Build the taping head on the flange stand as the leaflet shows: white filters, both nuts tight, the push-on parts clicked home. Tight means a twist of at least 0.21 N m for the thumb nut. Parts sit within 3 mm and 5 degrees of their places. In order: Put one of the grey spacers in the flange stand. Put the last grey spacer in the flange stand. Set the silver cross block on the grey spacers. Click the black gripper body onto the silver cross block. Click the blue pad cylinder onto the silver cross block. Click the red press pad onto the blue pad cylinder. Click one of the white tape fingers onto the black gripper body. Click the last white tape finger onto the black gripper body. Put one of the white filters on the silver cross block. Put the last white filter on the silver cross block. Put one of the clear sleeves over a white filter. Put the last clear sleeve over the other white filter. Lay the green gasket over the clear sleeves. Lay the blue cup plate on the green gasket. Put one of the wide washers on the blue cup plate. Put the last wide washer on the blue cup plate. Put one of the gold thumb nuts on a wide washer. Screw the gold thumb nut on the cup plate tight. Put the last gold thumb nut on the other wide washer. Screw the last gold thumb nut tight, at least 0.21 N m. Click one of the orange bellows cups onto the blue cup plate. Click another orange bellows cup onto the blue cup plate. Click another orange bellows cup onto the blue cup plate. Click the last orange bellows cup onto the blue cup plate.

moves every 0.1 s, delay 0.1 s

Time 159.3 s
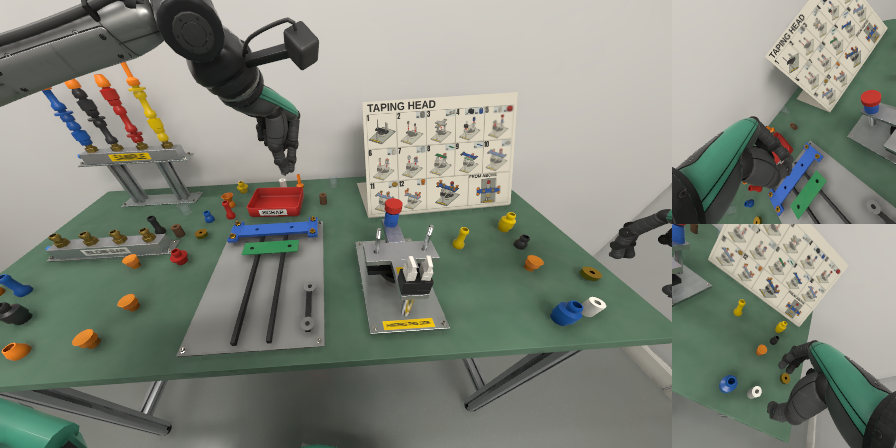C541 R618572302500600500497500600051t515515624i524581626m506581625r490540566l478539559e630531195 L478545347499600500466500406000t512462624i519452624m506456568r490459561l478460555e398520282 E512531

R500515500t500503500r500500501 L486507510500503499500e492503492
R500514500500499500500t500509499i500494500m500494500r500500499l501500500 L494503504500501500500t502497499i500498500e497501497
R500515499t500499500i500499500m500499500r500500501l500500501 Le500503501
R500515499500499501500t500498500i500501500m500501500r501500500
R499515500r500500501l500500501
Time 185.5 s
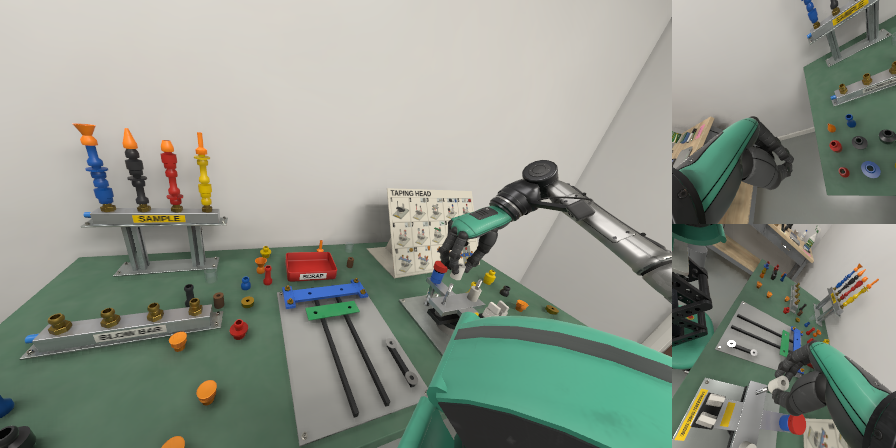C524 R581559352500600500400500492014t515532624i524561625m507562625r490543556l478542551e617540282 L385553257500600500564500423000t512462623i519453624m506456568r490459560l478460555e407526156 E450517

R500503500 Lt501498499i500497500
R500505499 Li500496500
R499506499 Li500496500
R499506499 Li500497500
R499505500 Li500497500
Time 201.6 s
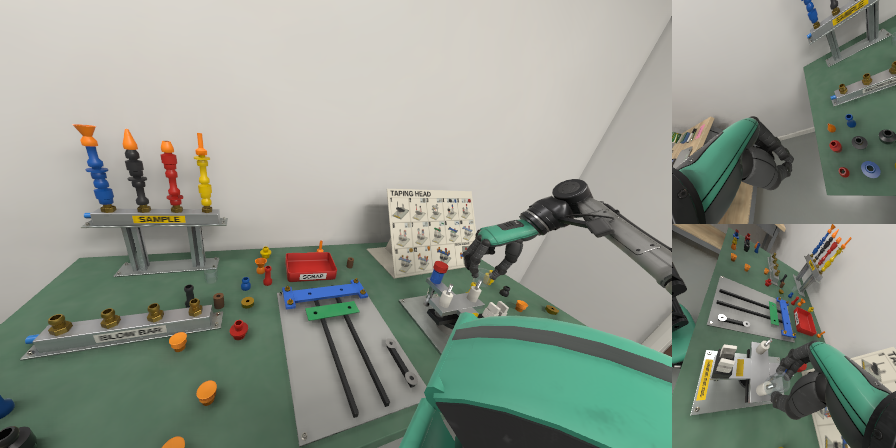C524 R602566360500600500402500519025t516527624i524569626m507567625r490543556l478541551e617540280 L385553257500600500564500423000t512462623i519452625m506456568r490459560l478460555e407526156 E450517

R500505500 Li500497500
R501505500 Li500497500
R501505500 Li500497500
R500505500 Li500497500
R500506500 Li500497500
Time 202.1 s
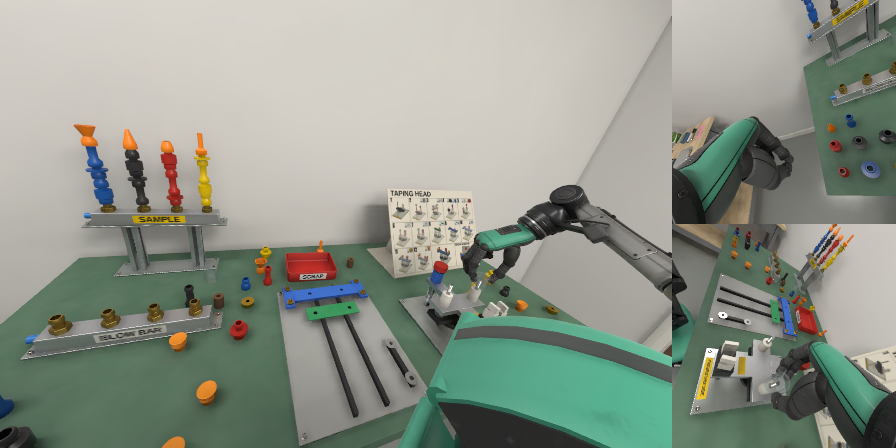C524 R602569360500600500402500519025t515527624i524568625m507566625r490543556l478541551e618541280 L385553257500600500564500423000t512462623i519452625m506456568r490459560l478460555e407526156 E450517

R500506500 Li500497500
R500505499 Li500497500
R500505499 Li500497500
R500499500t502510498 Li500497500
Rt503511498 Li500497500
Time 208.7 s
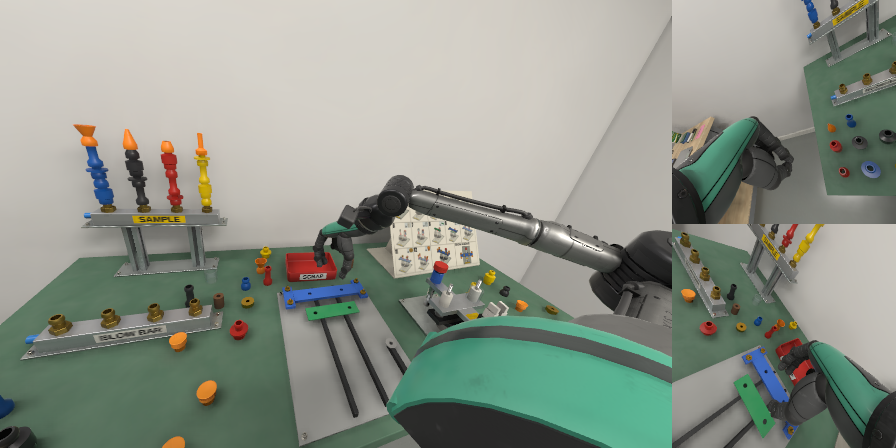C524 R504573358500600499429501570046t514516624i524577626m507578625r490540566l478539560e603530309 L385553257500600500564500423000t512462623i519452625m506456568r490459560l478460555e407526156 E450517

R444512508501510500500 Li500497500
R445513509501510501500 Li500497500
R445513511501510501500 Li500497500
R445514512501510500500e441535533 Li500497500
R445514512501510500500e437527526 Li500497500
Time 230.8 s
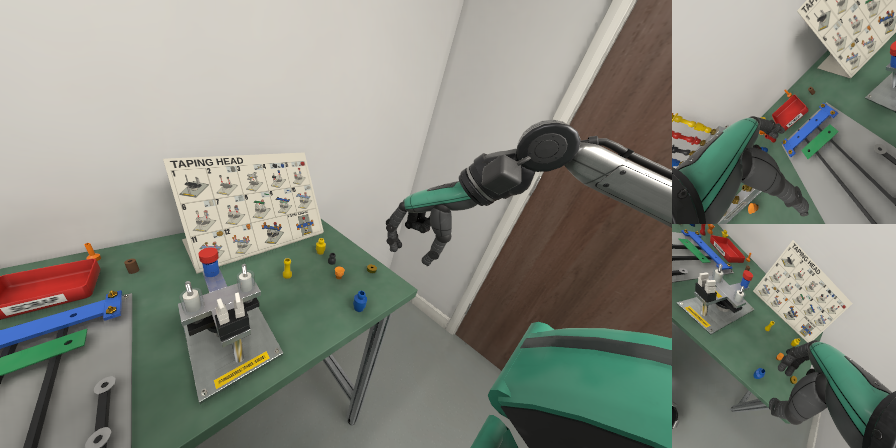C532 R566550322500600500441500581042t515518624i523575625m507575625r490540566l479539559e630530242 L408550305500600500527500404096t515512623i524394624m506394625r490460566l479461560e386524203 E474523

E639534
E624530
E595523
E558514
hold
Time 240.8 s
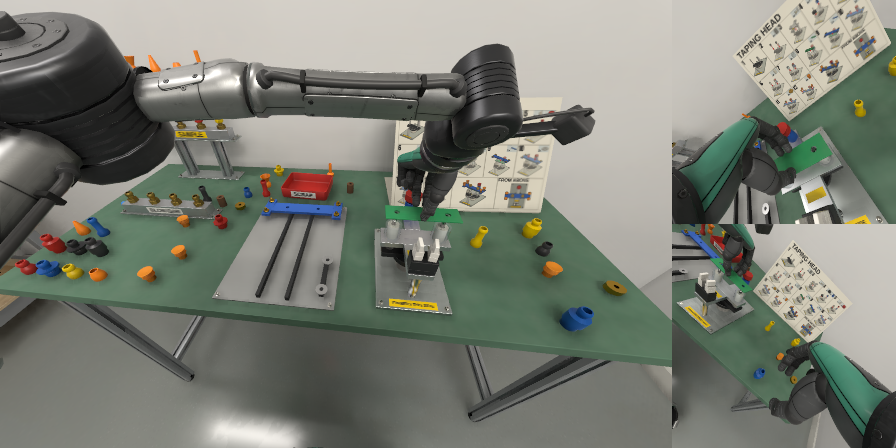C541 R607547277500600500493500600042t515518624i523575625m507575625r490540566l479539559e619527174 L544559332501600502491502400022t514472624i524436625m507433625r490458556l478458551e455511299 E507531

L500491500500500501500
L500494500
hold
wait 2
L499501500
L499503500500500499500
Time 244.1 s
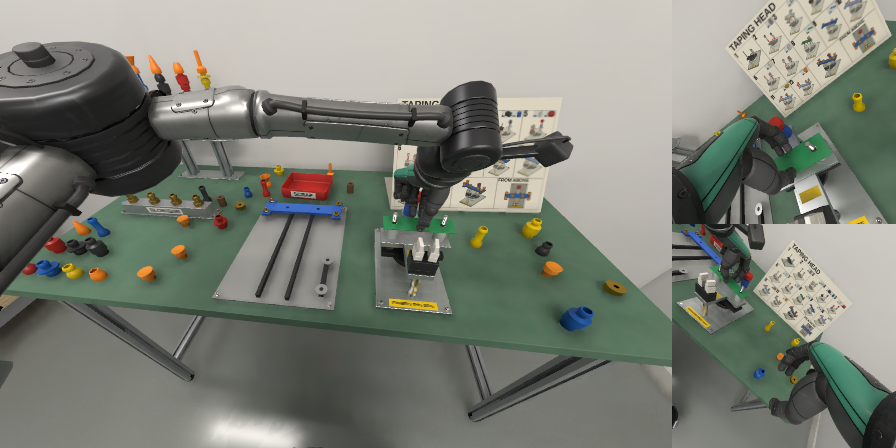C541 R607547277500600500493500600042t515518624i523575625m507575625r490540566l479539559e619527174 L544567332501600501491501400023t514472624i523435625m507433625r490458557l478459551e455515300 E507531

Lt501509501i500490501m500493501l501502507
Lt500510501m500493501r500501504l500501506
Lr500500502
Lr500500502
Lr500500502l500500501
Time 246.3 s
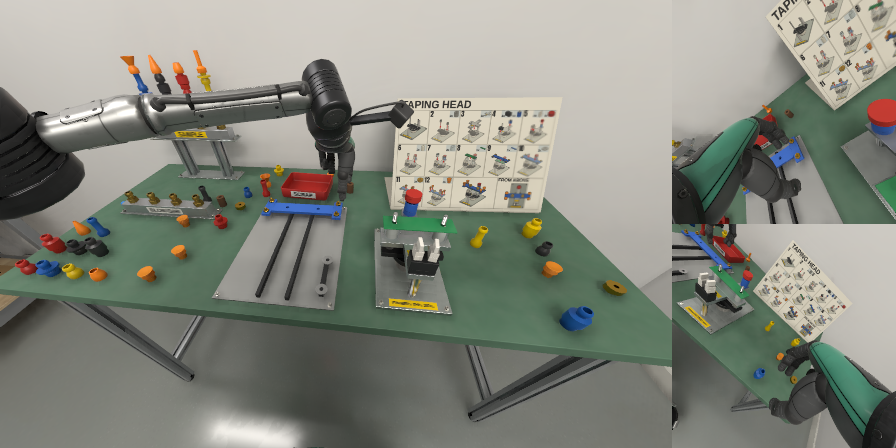C541 R607547277500600500493500600042t515518624i523575625m507575625r490540566l479539559e619527174 L503568363500600501490501401055t515488625i523418626m507418626r490459566l478461559e424521297 E507531

L462524528
L463525528
L464525527500500500500
L467525524
L475522518
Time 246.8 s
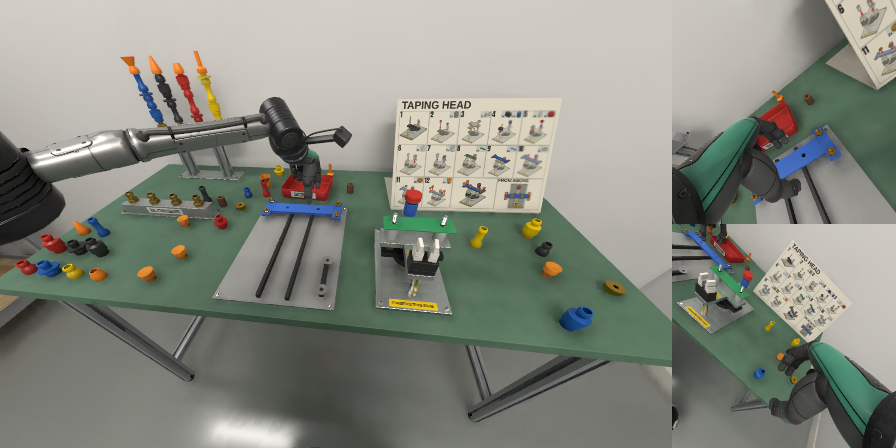C541 R607548277500600500493500600042t515518624i523575625m507575625r490540566l479539559e619527174 L484581377500600500489500401055t515488625i523418626m507418626r490459566l478461559e417529295 E507531

L485517512
L493509505
L498503501
hold
hold
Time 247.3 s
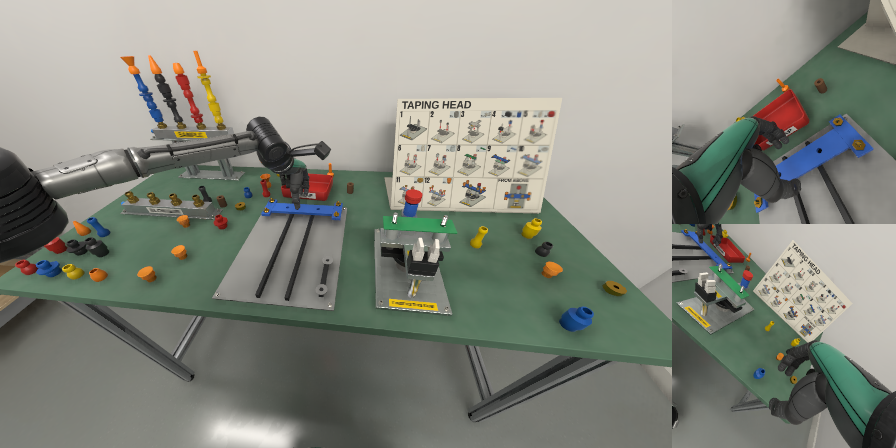C541 R607548277500600500493500600042t515518624i523575625m507575625r490540566l479539559e619527174 L479586381500600500490500401055t515488625i523418626m507418626r490459566l478461559e416531295 E507531

L501506500500501500500
L501512500e501502501
L501516500500501500500e501503501
L501515500500501500500e501505501
L500514500e502504501
L500512499e501503500
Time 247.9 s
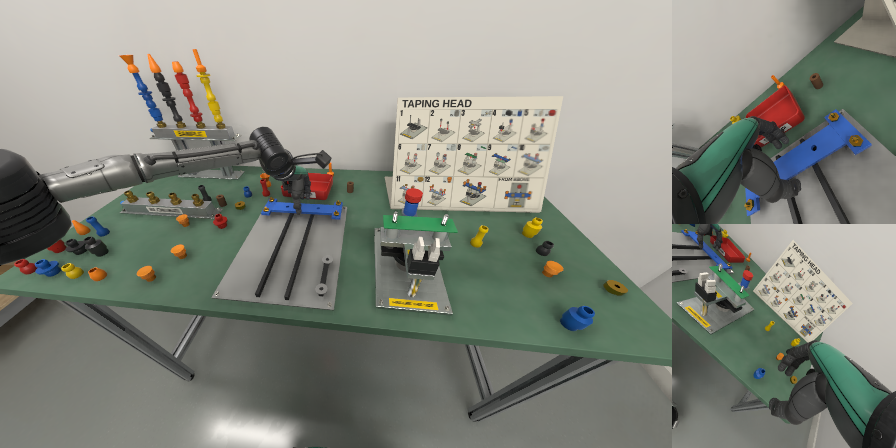C541 R607547277500600500493500600042t515518624i523575625m507575625r490540566l479539559e619527174 L480592380500600500488500401055t515488625i523418626m507418626r490459566l478461559e417533295 E507531

L500507499e500503500
hold
hold
hold
hold
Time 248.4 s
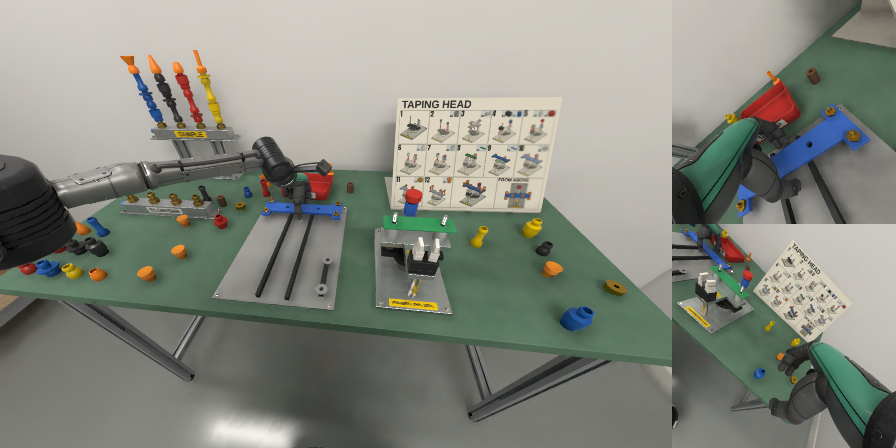C541 R607547277500600500493500600042t515518624i523575625m507575625r490540566l479539559e619527174 L480595381500600500488500401055t515488625i523418626m507418626r490459566l478461559e417534295 E507531

hold
L500501500t500493500i500504500m500506500
L499502500
Li500505500m500506500
Lt500495500i500505500m500506500
Lt500496500i500506500m500506500
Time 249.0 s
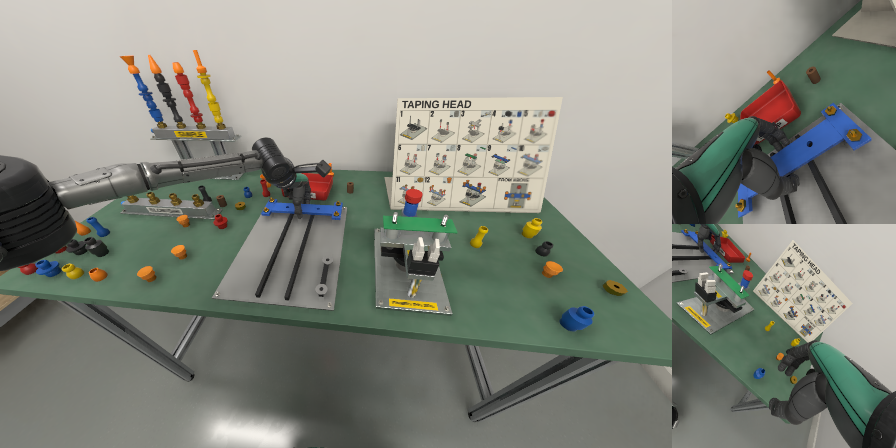C541 R607547277500600500493500600042t515518624i523575625m507575625r490540566l479539559e619527174 L480595381500600500488500401040t515481625i523424626m507426626r490459566l478461559e417534295 E507531

Lt500496500i500506500m500506500
Lt500496500i500506500m500501500
Lt500500499i500506499m500500499
Lt500495499i500503499m499505498
Lt501484496i499508498m499510497r500500498l501500498
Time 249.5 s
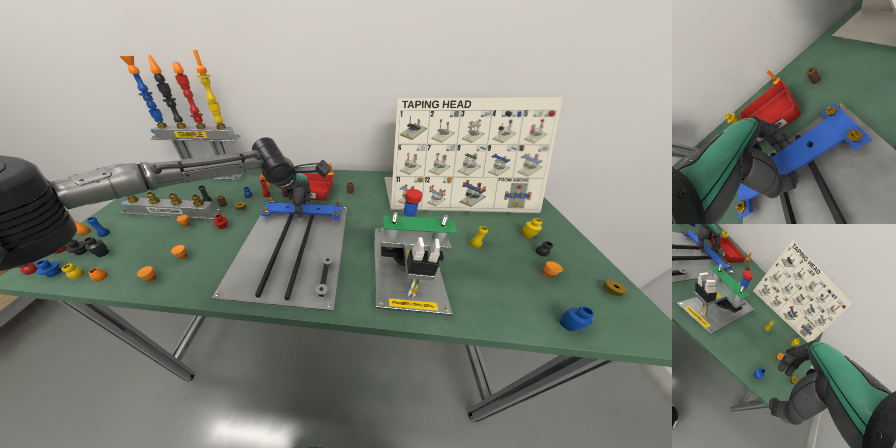C541 R607547277500600500493500600042t515518624i523575625m507575625r490540566l479539559e619527174 L480596381500600500488500401035t515480624i524429626m507429625r490459566l478461559e417534295 E507531

Lt503473493i499512497m499514496r500500497
Lt503470491i499514496m500514495l501499497
Lr500500497
Lr500500497l501500498
L500497500m499514495l500500498
L500488500r500500497l500500498
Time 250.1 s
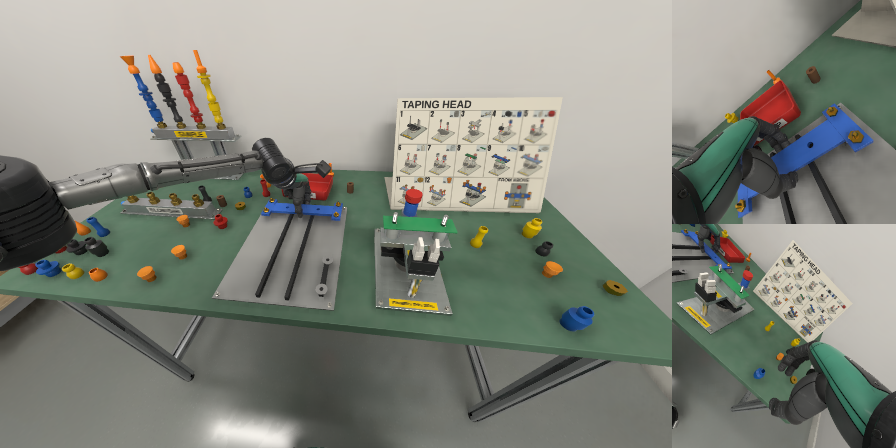C541 R607547277500600500493500600042t515518624i523575625m507575625r490540566l479539559e619527174 L480596380500600500488500401032t515478624i524430625m507430625r490459561l479460556e417534295 E507531

L501475499
L505461496r500499497l500499498
L511453492
L519452486500499500500e505478500
L525456481t503471491r499499498l500499498e508478501
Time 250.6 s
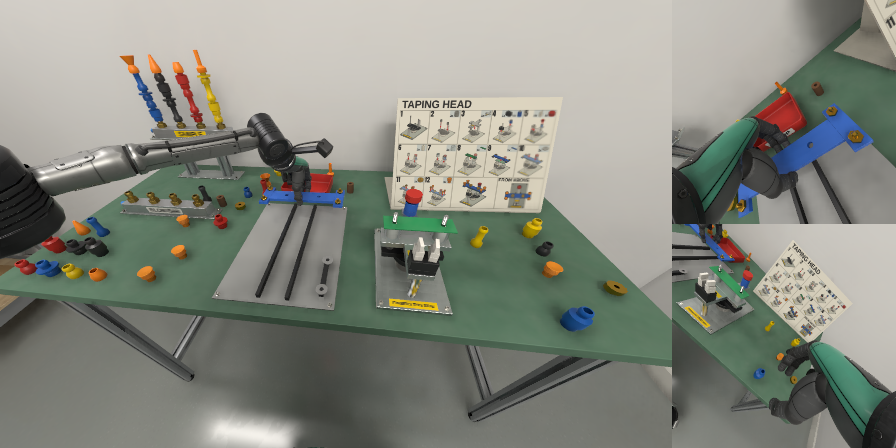C541 R607547277500600500493500600042t515518624i523575625m507575625r490540566l479539559e619527174 L483579378500600500488500401032t515478624i524430625m506430625r490459558l479459553e417527295 E507531

L532463476e511481502
L536469473e512484502
L539474470e516486504
L539479469e519488505
L541483469e521488505
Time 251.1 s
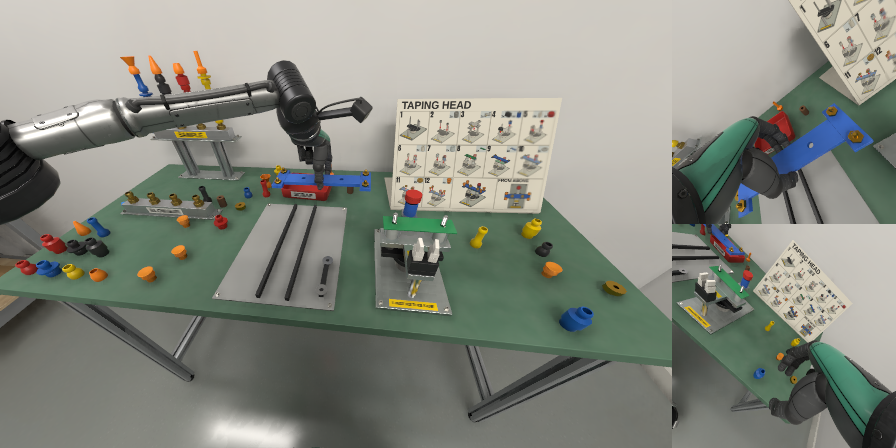C541 R607548277500600500493500600042t515518624i523575625m507575625r490540566l479539559e619527174 L501563364500600500489500401032t515478624i524430625m506430625r490458556l478458551e424519296 E507531

L542485468500500500500e525487505
L542489467e527488505
L543488467e529487503
L542493467500500500500e532491504
L542495467e534493503
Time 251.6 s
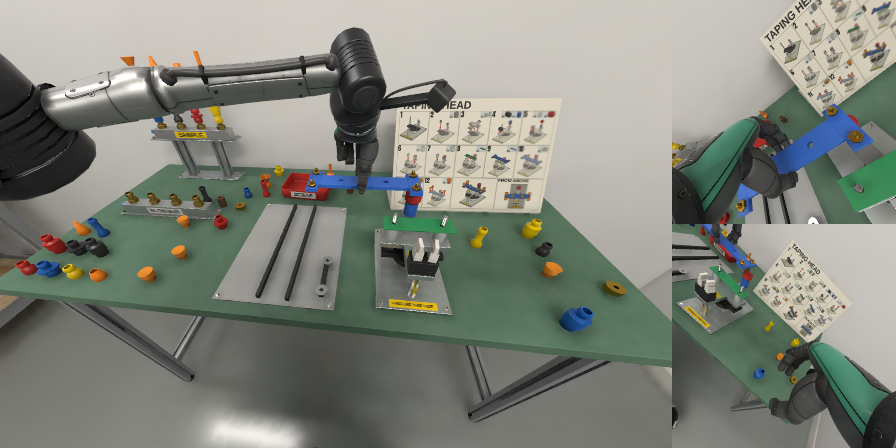C541 R607548277500600500493500600042t515518624i523575625m507575625r490540566l479539559e619527174 L525557346500600500489500401032t515478624i524430625m506430625r490458556l478458551e439513299 E507531

L542495468e535492501
L539500470e533495500
L530502477e527496499
L520506484
L509504492
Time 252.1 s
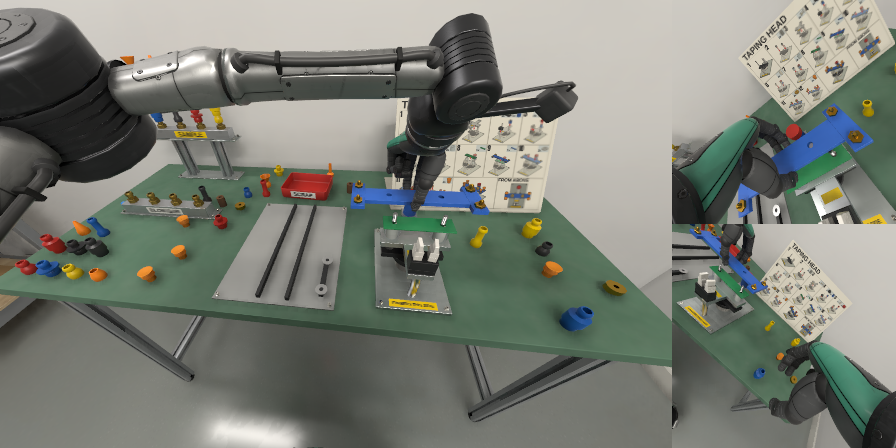C541 R607548277500600500493500600042t515518624i523575625m507575625r490540566l479539559e619527174 L543557332500600500489500401032t515478624i524430625m506430625r490458556l478458551e454511299 E507531

hold
hold
hold
hold
L500501500
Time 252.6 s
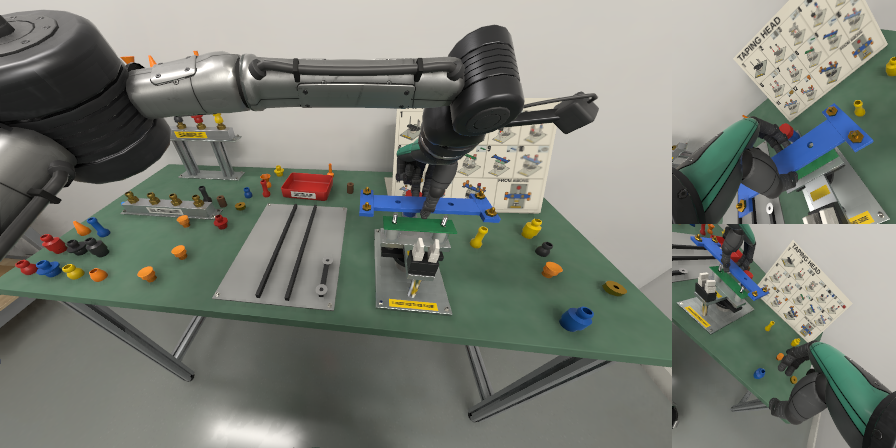C541 R607548277500600500493500600042t515518624i523575625m507575625r490540566l479539559e619527174 L543558332500600500489500401032t515478624i524430625m506430625r490458556l478458551e454511299 E507531

L500503500
L500504501499500500500
L500504501
L500505500499500501500
L500505499
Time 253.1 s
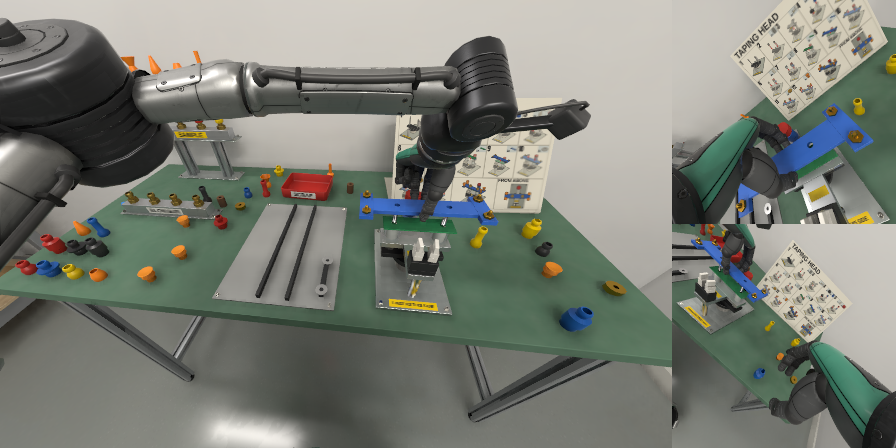C541 R607548277500600500493500600042t515518624i523575625m507575625r490540566l479539559e619527174 L543561332499600499489499401032t515478624i524430625m506430625r490458556l478458551e455512299 E507531

L501504500
L500504500
L500504500
L500504499
L500504499
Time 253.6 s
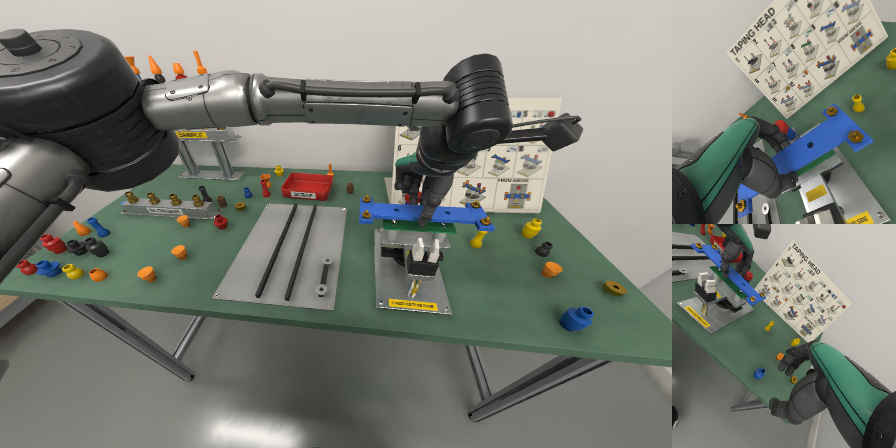C541 R607548277500600500493500600042t515518624i523575625m507575625r490540566l479539559e619527174 L544564332499600499489499401032t515478624i524430625m506430625r490458556l478458551e455513300 E507531

L500505500
L499505500
L499504500
L499504500t504471491i497514497r500499500
L500504500
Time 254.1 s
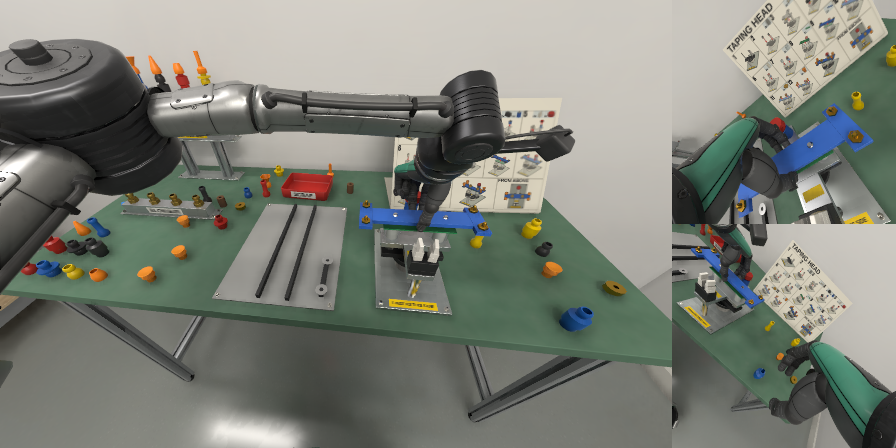C541 R607548277500600500493500600042t515518624i523575625m507575625r490540566l479539559e619527174 L543566332499600499489499401032t515478624i524430625m506430625r490458556l478458551e455515300 E507531

L500505499
L500505499
L500505500
L500505500
L500499500
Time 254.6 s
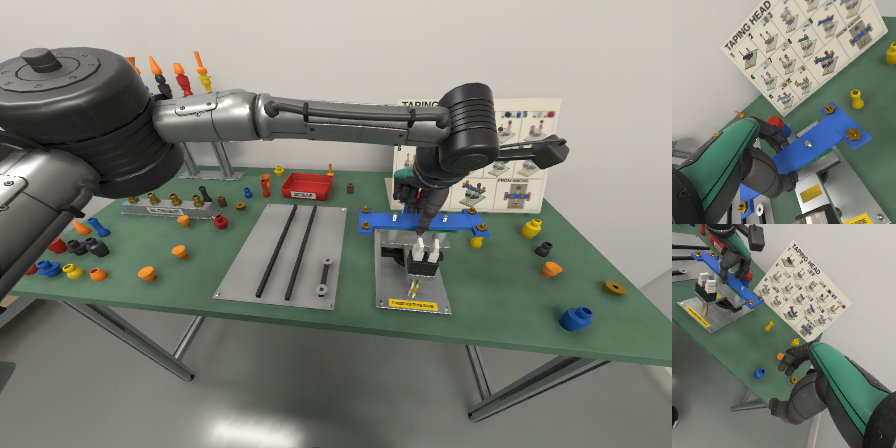C541 R607548277500600500493500600042t515518624i523575625m507575625r490540566l479539559e619527175 L544568332500600499489499401032t515478624i522430626m506430625r490457556l478458551e455516301 E507531

hold
hold
hold
hold
hold
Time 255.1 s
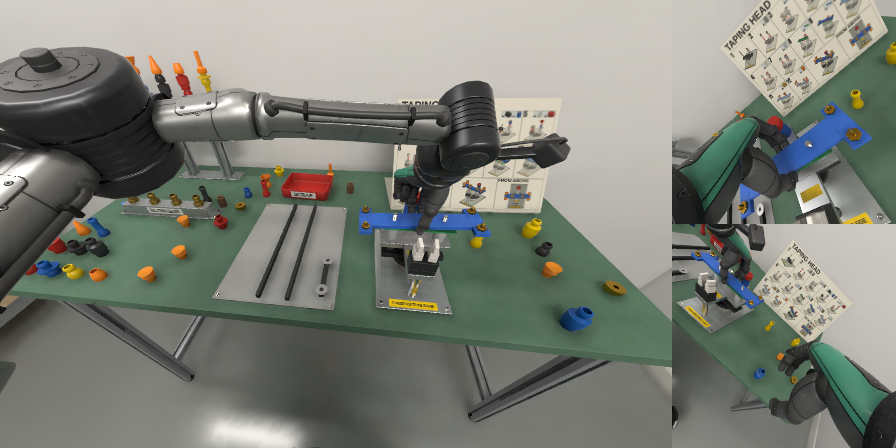C541 R607548277500600500493500600042t515518624i523575625m507575625r490540566l479539559e619527174 L544568332499600499489499401032t515478624i522430626m506430625r490457556l478458551e455516301 E507531

L500499500t503475493i499512497m500512496
Lt501489498i500505499m500505498
Lt500501500i500499500m500499500
Lt500501500
L500500499t500501500i500498500m500498500
Lt500501500i500498500m500498500
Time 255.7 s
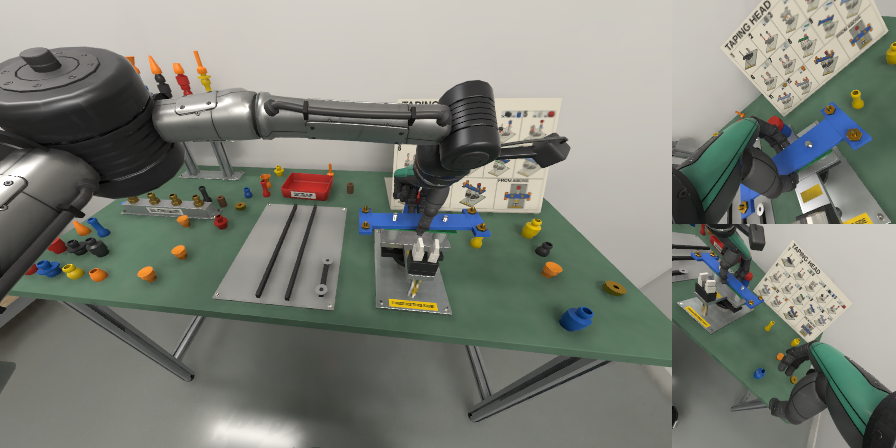C541 R607548277500600500493500600042t515518624i523575625m507575625r490540566l479539559e619527174 L544568332499600499489499401037t515480625i523428626m506428625r490457556l478458551e455516300 E507531

Lt500504500i500495500m500496500
Lt500509500i500491500m500491500r500502504l500500503
Li500491500m500491500r500501504l500501504
Li501494500r500502507l501503504
Ll501502505
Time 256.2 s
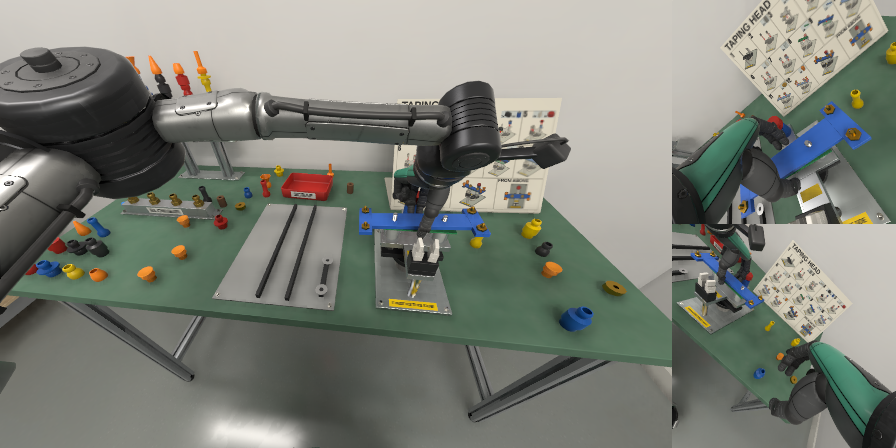C541 R607548277500600500493500600042t515518624i523575625m507575625r490540566l479539559e619527174 L544568332499600499489499401055t515489625i523418626m506418626r490459562l478460555e455516301 E507531

Lr500501505l500500503
Lr500500502l500500503
Lr500500502
hold
Rt500497501i499505501m499496498
Rt500488502i497515502m498481487
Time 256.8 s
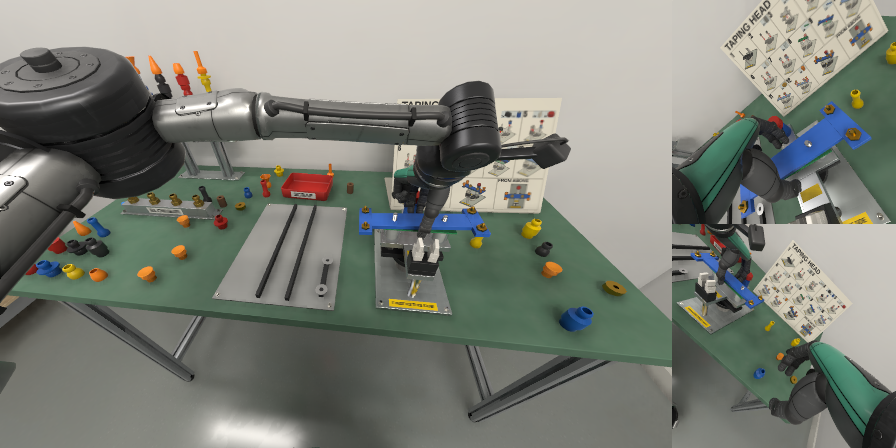C541 R607548277500600500493500600043t515518624i523576626m506575625r490540566l479539559e619527174 L544568332499600499489499401056t515489625i524418626m506418625r490460566l478461559e455516301 E507531

Rt500477500i495524500m499473471
Rt501474498i495524497m500474456
Rt501481497i495516496m502486468
Rm501496480
Rm500500492
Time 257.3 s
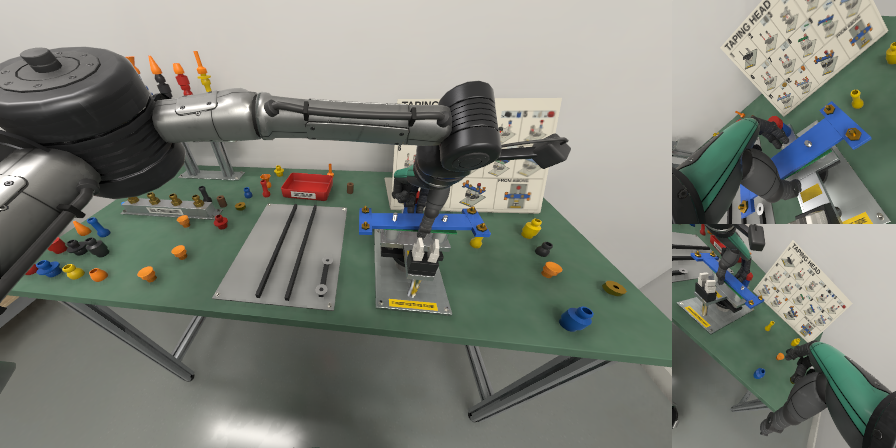C541 R607548277500600500493500600070t515489623i516605624m506543579r490540566l479539559e619527174 L544568332499600499489499401056t515489625i524418626m506418625r490460566l478461559e455516301 E507531

hold
hold
hold
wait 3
R491492503t499507502i499492502 L500488500
R480485506500501500500t499513501i499485502 L497477501
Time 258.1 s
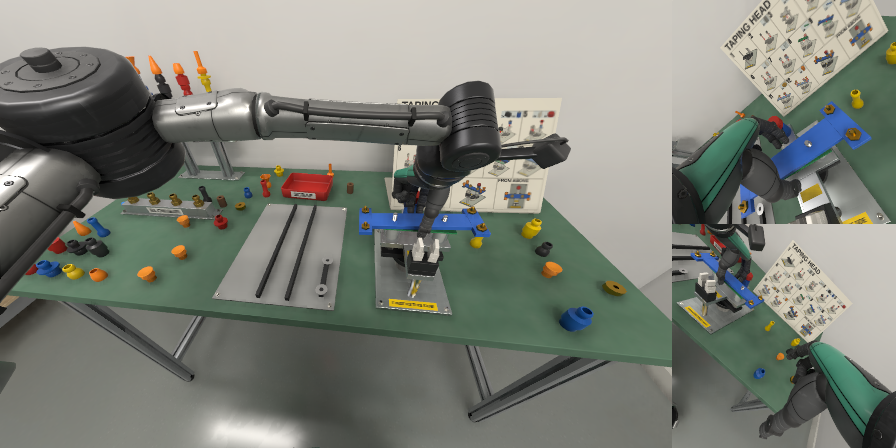C541 R606547278500600500493500600070t515489623i516604624m506544574r490540566l479539559e620527175 L544566332499600499489499401056t515489625i524418626m506418625r490460566l478461559e455515300 E507531

R466482511t500515500i500483497 L486470503500501500500
R456482515500502500500t500512497i500487493 L472470505
R448484518500502500500t500509492i500489486 L459476507500502500500e460491495
R447487519500502499500t501512484i501489486 L452484509500503500500e452495493
R452491517500501500500i501490490 L453489509500503500500
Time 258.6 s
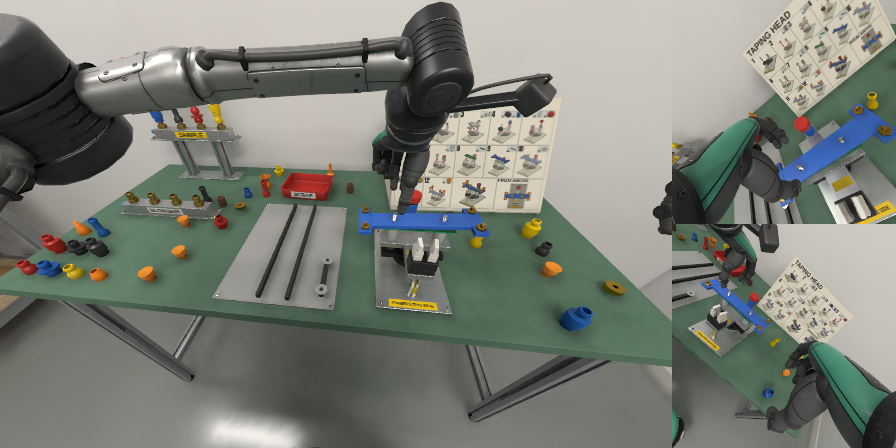C541 R583538285501600499496501600036t515510617i515579612m506544574r490540566l479539559e631527201 L528553335500600499486499401056t515489625i524418626m506418625r490460566l478461559e439511298 E507531

R458493515500502501500t501510490i501491496e510527595 L458492508
R458494515t500509496i500498499e495520594 L459494507499502500500
R451493516501501500500t500503499i500497500e483502587 L455493507500503500500
R445495517501501500500t500503499e477488573 L449492508500503500500
R443498518500502499500e474475559 L445493509500502501500
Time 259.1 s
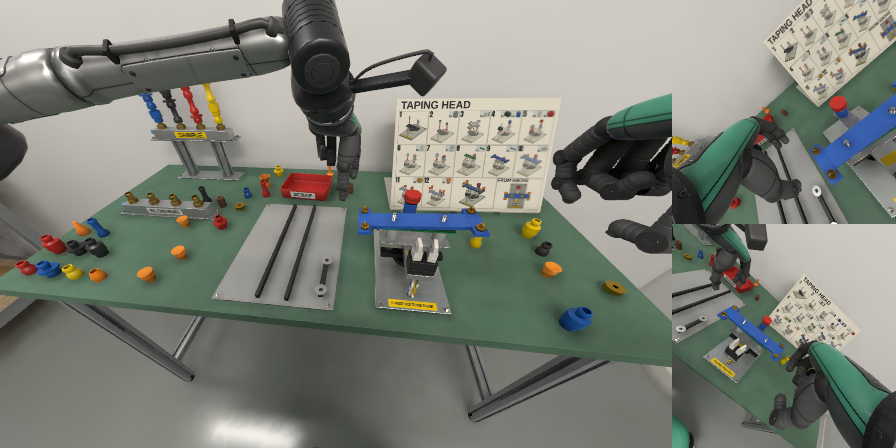C541 R556535294500600500500500600021t516521607i517571608m506544574r490540566l479539559e628532246 L501549339500600500481500402056t515489625i524418626m506418625r490460566l478461559e417514291 E507531

R444501518500502500500t500500499e471467546 L446493509500502501500
R446504517t500501500i500497499m500500499r500500499l500501499e469466537 L447494509500503500500
R447508517501501501500i500499499m500499500r499500500l500501500 L448495508499503500500
R447513517501502501500t500502500i500497499m500500499r500500499 L447496509499502500500
R448518517500502501500t501501500i500501500m500500501r500500501l500500501 L447497509500502500500
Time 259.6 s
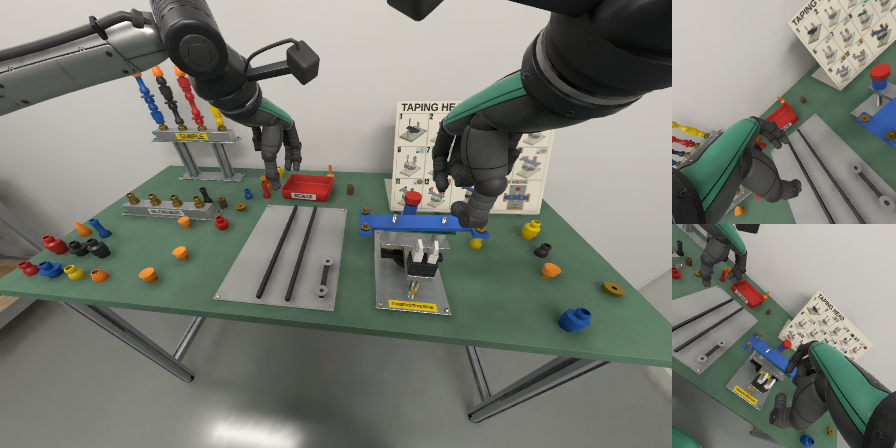C541 R530539303501600500503500600018t516523606i517569607m506543574r490540566l479540559e609520270 L476547344500600499477499403056t515489625i524418626m506418625r490460566l478461559e398520279 E507531

R450523517 L446497510500503500500
R454529516500501501500e466485519 L448497509500503500500
R459536514501502501500 L450498508500502500500
R465541511501502501500 L456501506500502500500
R469547509500501501500 L466504505
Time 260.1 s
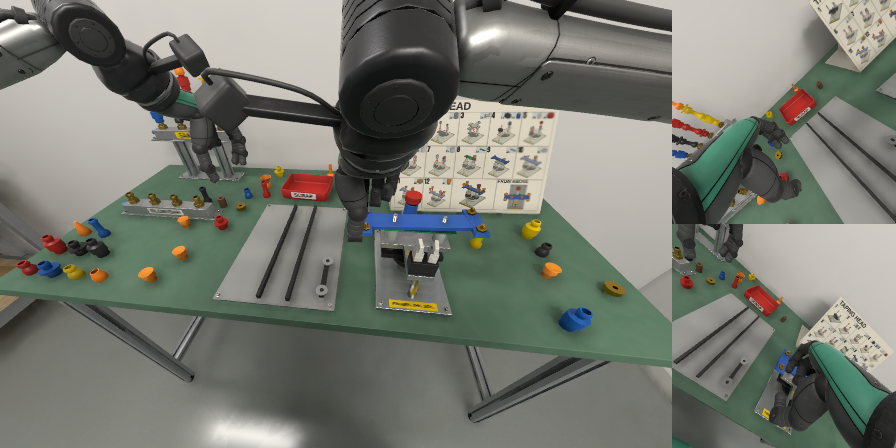C541 R507555311501600500507500600018t517523606i517570607m506544575r490540566l479539560e590517282 L449546348501600500472500404056t515489625i524418626m506418625r490460566l478461559e387526266 E507531

R475551508500501501500 L479505504500501501500
R481554506500501501500e484521511 L491504502
R486555504500501502500e487521508
R491555502500502502500 L501499500500500500500
R495551501
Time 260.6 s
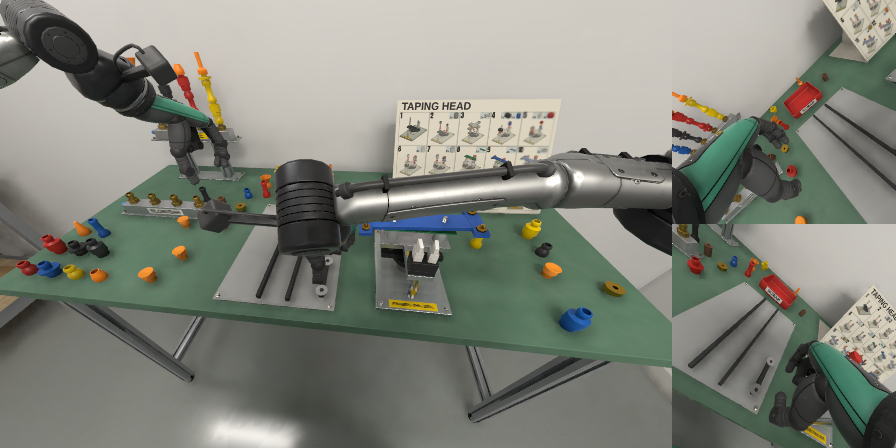C541 R497585314500600500510500599018t517523606i517570607m506544575r490540567l479539560e580528288 L444548349500600500472500404056t515489625i524418626m506418625r490460566l478461559e386528264 E507531

R498540500500501501500 L500500500
R499526500
R500512499
hold
hold
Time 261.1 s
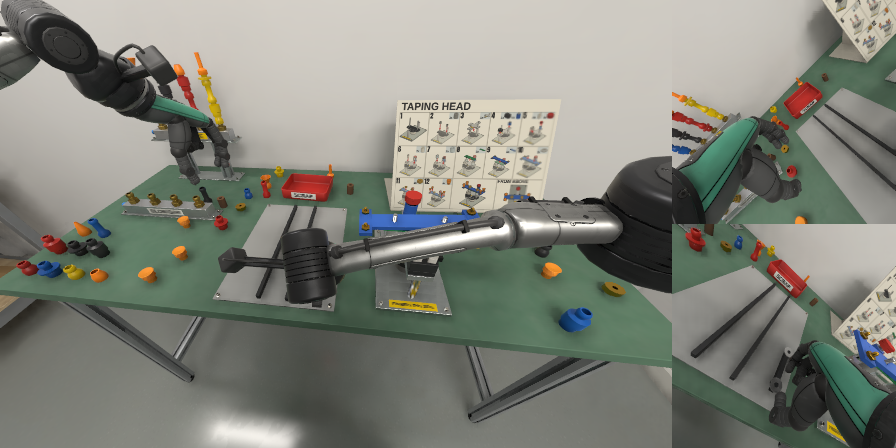C541 R497595314500600500511500599018t517523606i517570607m506544575r490540567l479539560e579535288 L444548349500600500472500404056t515489625i524418626m506418625r490460566l478461559e386528264 E507531

hold
R500501500
R501503501
R501504501
R501504500
R500505500
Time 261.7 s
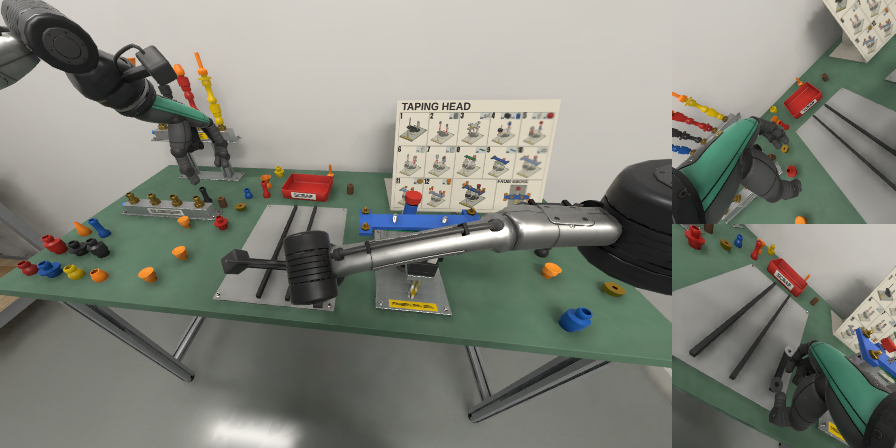C541 R497596314500600500511500599018t517523606i517570607m506544575r490540567l479539560e579535288 L444548349500600500472500404056t515489625i524418626m506418625r490460566l478461559e386528264 E507531

R500505500
R500505500
R501505500
R500505500e499499501
R500505500 Le501499499
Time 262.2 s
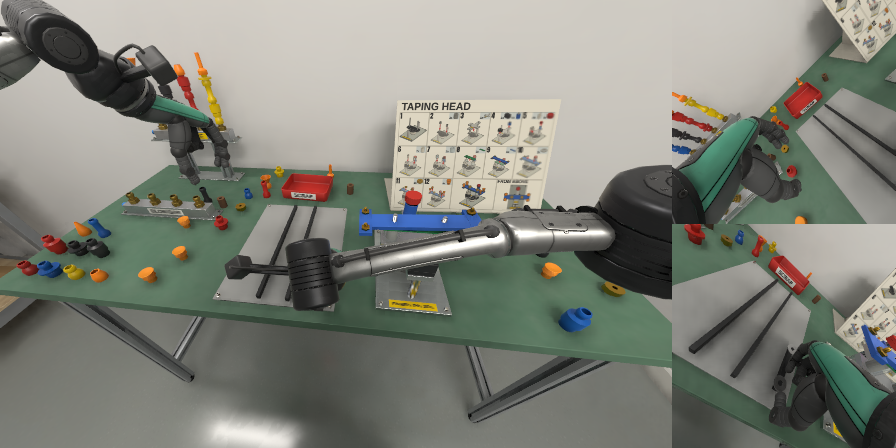C541 R497599314500600500511500599018t517523606i517570607m506544575r490540567l479539560e579536288 L444548349500600500472500404056t515489625i524418626m506418625r490460566l478461559e386528264 E507531

R500505500
R500504500
R500505499
R500499499 L500499500
Ri500500502
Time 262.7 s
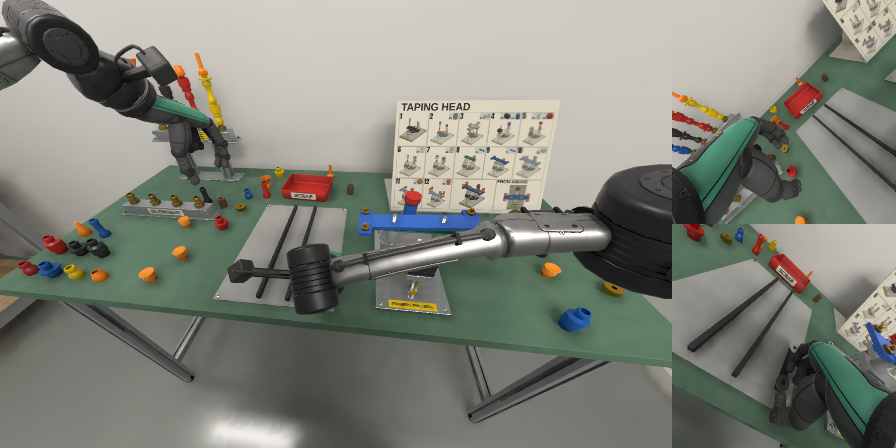C541 R497601315500600500511500599018t517523606i517570607m506544575r490540567l479539560e579536289 L444548349500600500472500404056t515489625i524418626m506418625r490460566l478461559e386528264 E507531

hold
hold
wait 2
R500501499t500504500i500496500
Rt500505500i500495500
Ri500495500
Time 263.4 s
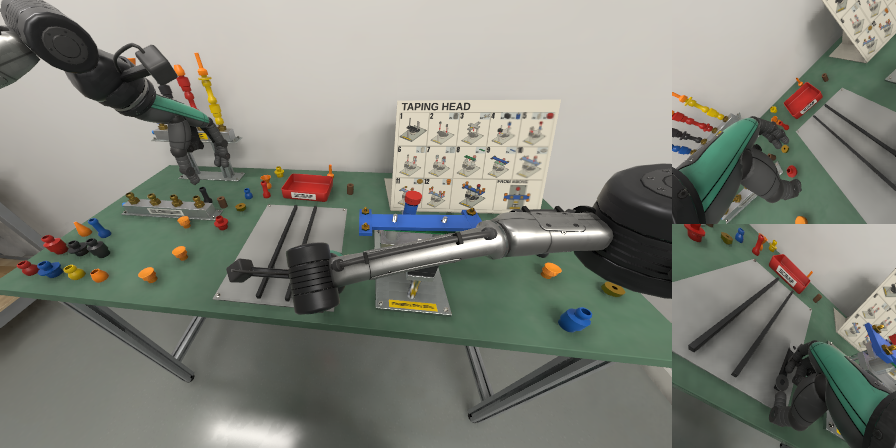C541 R497600315500600500511500599014t517526606i517567608m506544575r490540567l479539560e579536288 L444548349500600500472500404056t515489625i524418626m506418625r490460566l478461559e386527264 E507531

R500501499500499500500i500495500
Ri500495500
Rt500502500i500495500
R500500500t500503500i500496500
Rt500500499i500499500r500500499
Rt501502498i501497498m500500497r500500498l500500498
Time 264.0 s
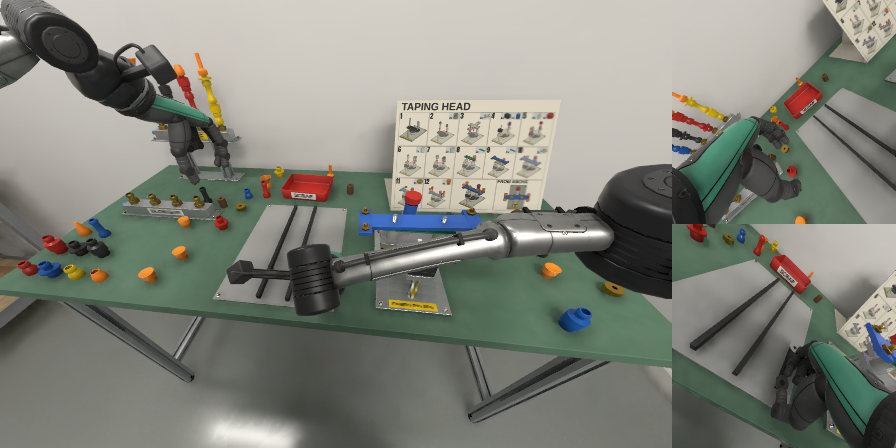C541 R497600314500600500510500600009t517529607i518562608m506544575r490540566l479539560e579536288 L444548349500600500472500404056t515489625i524418626m506418625r490460566l478461559e386527264 E507531

Rt501503498r500500497
Ri501496499m500500497r500500497l501500497
Rm500500497r500500497
Rm500500497r500500497l501501498
Rm500500497r500500497l500500498
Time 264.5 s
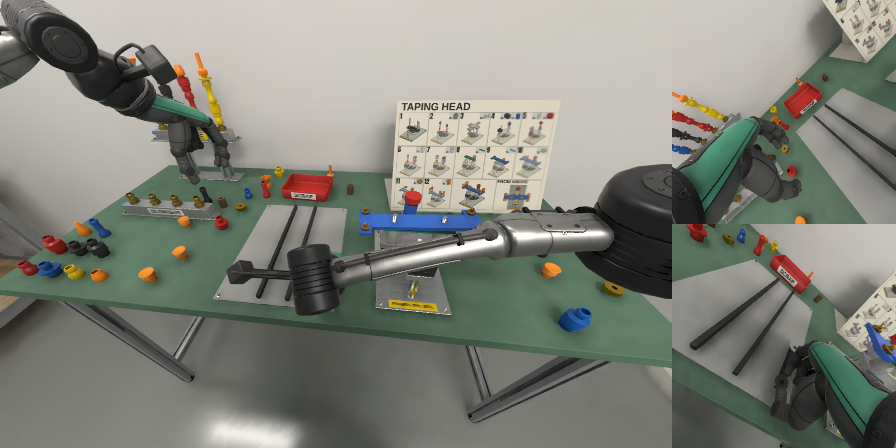C541 R497600314500600500510500600009t518529607i518563608m506544570r490540562l479540556e579536288 L444548349500600500472500404056t515489625i524418626m506418625r490460566l478461559e386527264 E507531

Rt499503498m500500497r500500497l500500498
hold
Rm500500497r500501498l500501498
hold
R500499501
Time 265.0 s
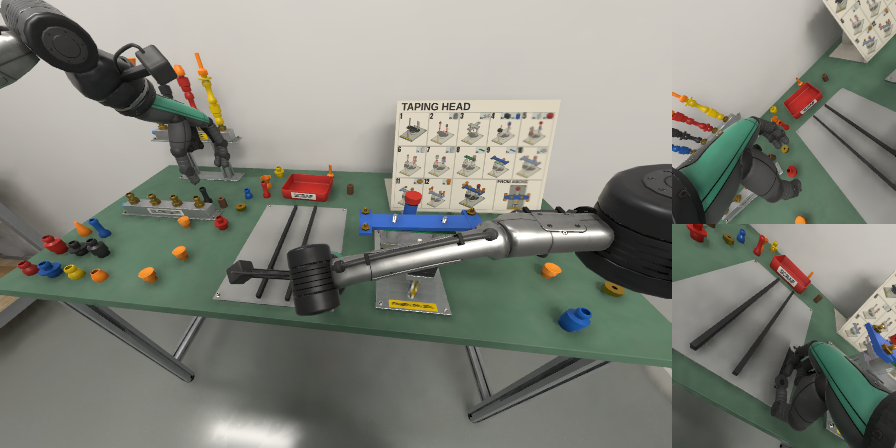C541 R497600314500600500510500600009t518529607i518563608m506544565r491540559l479540553e579536288 L444548349500600500472500404056t515489625i524418626m506418625r490460566l478461559e386527264 E507531

R498491504m500501499r499501499l500501499
R494480509500499500500
R489470519499498499500
R487463528500497499500t500502499i501494497r500501499
R492459533500496500500t499501499i500496498r500501500e494481500
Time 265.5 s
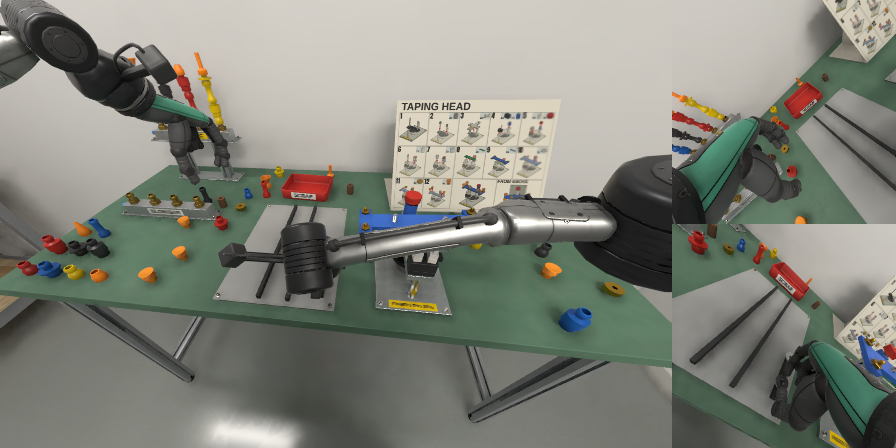C541 R494591320500600500508500600009t518530606i518563609m506545564r490541558l478541553e576532289 L444548349500600500472500404056t515489625i524418626m506418625r490460566l478461559e386527264 E507531

R500457533500496501500m500500502r500501501l501499501e501480498
R514457529500496501500t500500499r500500502e512483495
R526459523500496500500m500499503l500499502e524485491
R537463516501496500500e533487487
R544468510500496500500e538491484
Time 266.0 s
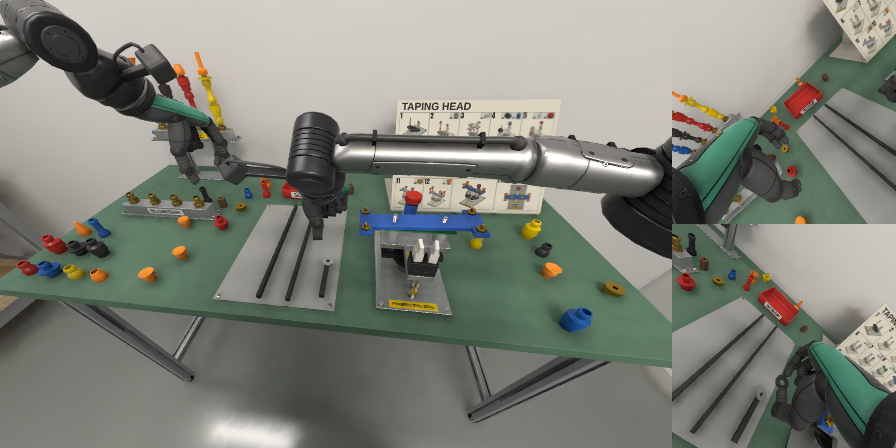C541 R502568335500600500500500600009t518529606i518563608m506544567r490542559l478540554e585523286 L444548350500600500472500404056t515489625i524418626m506418625r490460566l478461559e386527264 E507531

R548474504500496500500e542494480
R551478501500496500500
R553482497500496500500
R554486495499496500500
R554490493499496500500
